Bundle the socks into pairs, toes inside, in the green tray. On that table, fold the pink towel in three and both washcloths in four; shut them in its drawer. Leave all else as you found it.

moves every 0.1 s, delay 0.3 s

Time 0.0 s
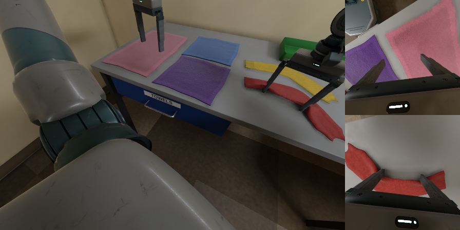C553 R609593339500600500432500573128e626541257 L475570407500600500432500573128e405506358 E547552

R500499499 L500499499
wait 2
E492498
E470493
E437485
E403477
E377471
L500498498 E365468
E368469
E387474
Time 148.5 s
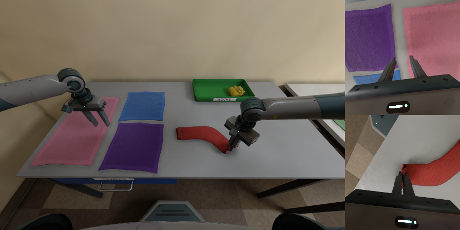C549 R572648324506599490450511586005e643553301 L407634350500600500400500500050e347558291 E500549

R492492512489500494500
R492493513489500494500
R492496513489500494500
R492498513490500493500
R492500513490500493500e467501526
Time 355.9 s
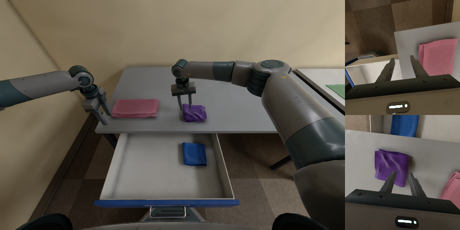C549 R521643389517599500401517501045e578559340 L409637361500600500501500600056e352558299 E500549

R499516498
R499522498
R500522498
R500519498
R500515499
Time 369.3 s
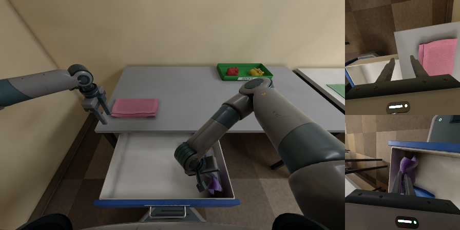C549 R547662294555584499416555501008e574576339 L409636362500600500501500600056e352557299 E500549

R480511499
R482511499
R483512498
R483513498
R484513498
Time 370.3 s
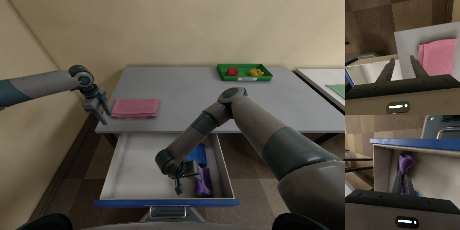C549 R531672294556583499417556501008e559585337 L409637362500600500501500600056e353557299 E500549

R494506500500500501500
R488513500500500503500
R484518499500500505500
R485518499501500506500
R487517499501500506500
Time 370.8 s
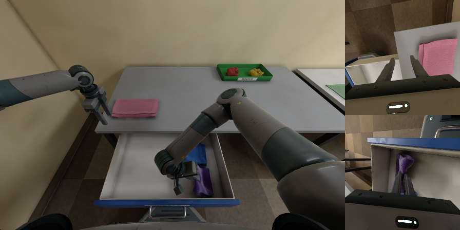C549 R529674294554584499416554501008e558586337 L409637362500600500501500600056e353557299 E500549

R489516499500500506500
R491515500500500506500
R493514499500500506500
R494513499500500506500
R495511499500500507500
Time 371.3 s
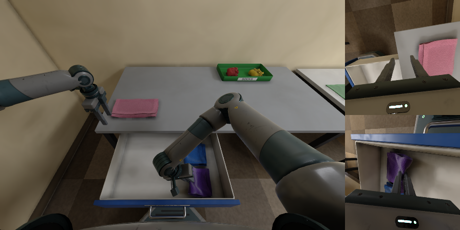C549 R523682294548588499412548501008e558590336 L409637362500600500501500600056e353557299 E500549

R495510499500500507500
R496509499500500507500
R497509499500500507500
R499508499500500507500
hold
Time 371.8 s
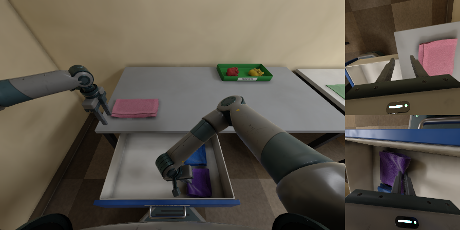C549 R521687294540592499408540501008e561593335 L409637362500600500501500600056e353557299 E500549

R500502499500500504500
hold
hold
hold
R498501499500500503510
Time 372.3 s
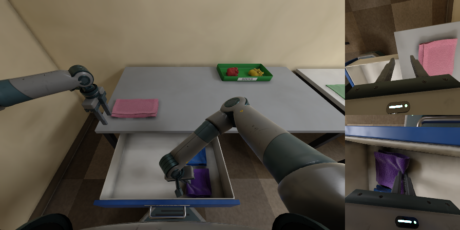C549 R520689294534594499406534501008e564593334 L409637362500600500501500600056e353557299 E500549

R495500499501500505520
R493500499501500507500
R493498499500500508514
R494498499500500508500
R495497500500500508500
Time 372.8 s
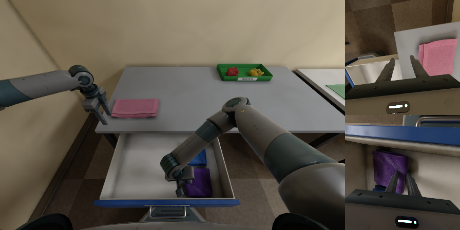C549 R519689294530595500405530501028e566593334 L409637362500600500501500600056e353557299 E500549

R497495500500500506500
R497491500500500505500
R498486500
R499479500500500503500
R499473500
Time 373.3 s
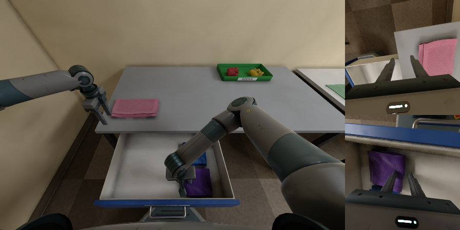C549 R516688294520598500402520501042e571592334 L409637362500600500501500600056e353557299 E500549

R500467500500500502503
R499463501500500502500
R500462501500500502500
R501472500
hold
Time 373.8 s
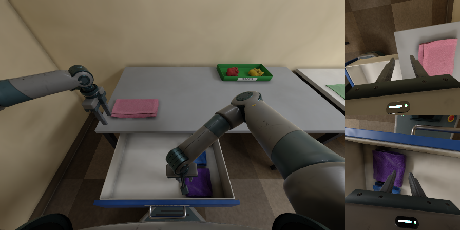C549 R516676295517599500401517501045e574585336 L409637362500600500501500600056e353557299 E500549

hold
hold
hold
hold
hold
R496486506501506502500
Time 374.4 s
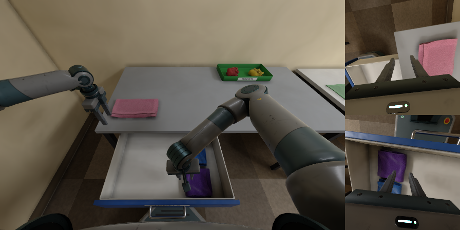C549 R516669295516599500401516501045e575581337 L409637362500600500501500600056e353557299 E500549

R492473512502513504503
R487464519502518505500
R486463521502519505500e512473504
R484466525502519505500
R483469527502520505504
R480473531502521504500
R479475534502522504503
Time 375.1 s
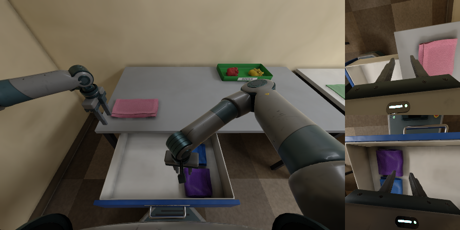C549 R511658301510599499403510521048e578572339 L409637362500600500501500600056e353557299 E500549

R476476539502522503500
R474478542501522503500
R472479546501522503500
R472482548501522503505
R472486549501522503500
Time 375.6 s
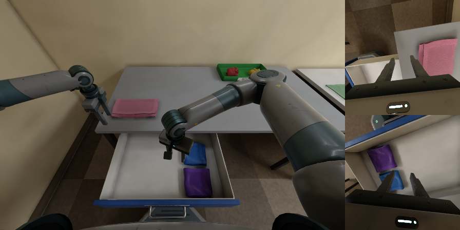C549 R502647316505600500414504550055e579565340 L409637362500600500501500600056e353558299 E500549

R472490549502522503500
R472494549503522503500 L501499500
R471497549503522502500 L501500502501500500503
R471499549503522502500 L500501505502500500500
R470500550504522501503 L500503509503500500500
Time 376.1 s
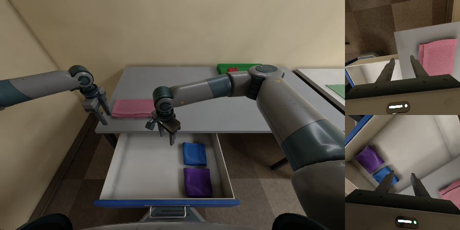C549 R490641336501600499434501575060e573563341 L409637362500600500501500600056e353557299 E500549

R471501549504522501500 L500504513503500500500
R472501548504522501500 L500506516503500500500
R475501546504522501500 L500507519503500500500
R478501543504521501500 L500508521503500500503
R481502540504518501500 L499508523503500500500
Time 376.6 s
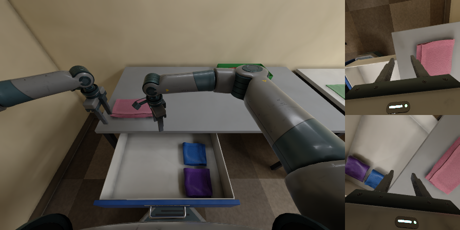C549 R478641358500600503462497592063e560564341 L409639365500600503501497600059e354559300 E500549

R483504536504514502500 L499509525503500500500
R485507534504511502500 L499510527504500500500
R487510531504510501500 L499511529e514505516
R489512529504509501500 L499511530504500500500
R491513525504509501500 L499510529503500501503
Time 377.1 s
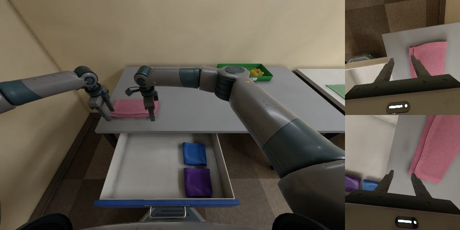C549 R469642375500600507488493599063e547565341 L409643375500600507501493600062e357561304 E500549

R495509517 L499507520503500501500
hold
L501500502501500500500
L501498499
hold
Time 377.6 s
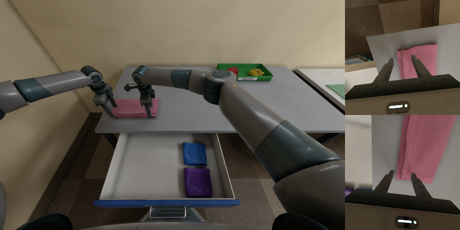C549 R465647386500599511500489599063e540568339 L408647386500599511501489599065e362562309 E500549

hold
hold
R501499499
hold
hold
hold
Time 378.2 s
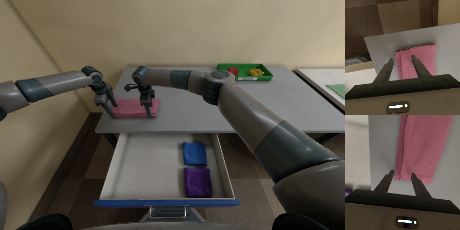C549 R465647387500599511500489599063e540568339 L408647387500599511501489599065e362563309 E500549

hold
hold
R500498499
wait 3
R501504499 L501504499
R501509499 L501509499
R501513499 L501513499
R501513499 L501513499
R501511499 L501511499
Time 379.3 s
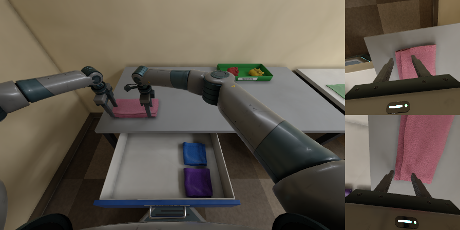C549 R464648387500599511501489599063e539568339 L408648387500599511501489599065e362563309 E500549

R501510498 L501509499
R501508498 L501507499
R501506499 L501505499
R501504499 L501504499
R501503499 L501503499
